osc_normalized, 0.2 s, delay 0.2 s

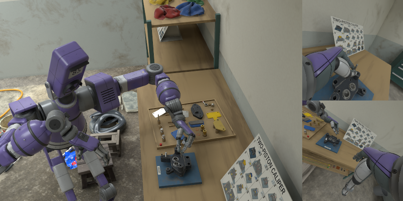R 481 -55 1089, 0 1 -100, 67 74 1, 96, tips 15 -12 123, 21 106 124, 4 106 125, -13 107 122. L 549 332 961, 38 -68 -63, -88 -47 -4, 0, tips 15 -38 124, 16 -54 126, 6 -45 64, -10 -42 58. Base. Camera 1479 -371 2014, -71 43 -55, 56 83 -7

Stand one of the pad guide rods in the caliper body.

[0.000, 0.000, 0.000, 0.000, 0.000, 0.000, -1.00, 0.000, 0.000, 0.000, 0.000, 0.000, 0.000, 0.000, 0.000, 0.000, 0.000, 0.000, 0.000, 0.010, -0.015, -0.098, -0.008, 0.000, 0.024, 1.00, 0.000, 0.000, 0.000, 0.000, 0.000, 0.000, 0.000, 0.000, 0.000, 0.000, 0.000, 0.000, 0.000, 0.000, 0.000]
